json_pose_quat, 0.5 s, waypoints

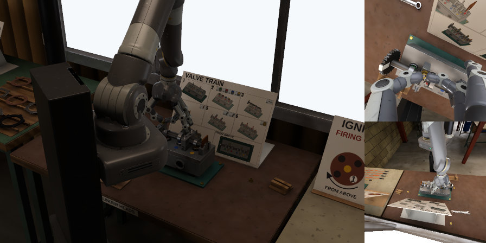R 365 373 157, -8 7 -99, 79 -60 -11, 6, tips 0 -17 158, 30 102 174, 0 12 160, -30 95 176. Base. Camera -316 -1042 1078, 41 76 -51, 88 -47 0
{"arm": {"position": [0.365, 0.373, 0.157], "rotation": [0.048, -0.894, -0.446, 0.021], "gripper": 0.006, "thumb": [0.000, -0.017, 0.158], "index": [0.030, 0.102, 0.174], "middle": [0.000, 0.012, 0.160], "ring": [-0.030, 0.095, 0.176]}, "base": [0.000, 0.000, 0.000]}

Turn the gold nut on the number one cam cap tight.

{"arm": {"position": [0.365, 0.376, 0.157], "rotation": [0.038, -0.719, -0.693, 0.034], "gripper": 0.014, "thumb": [0.000, -0.021, 0.158], "index": [0.030, 0.101, 0.174], "middle": [0.000, 0.016, 0.160], "ring": [-0.030, 0.095, 0.177]}, "base": [0.000, 0.000, -0.001]}
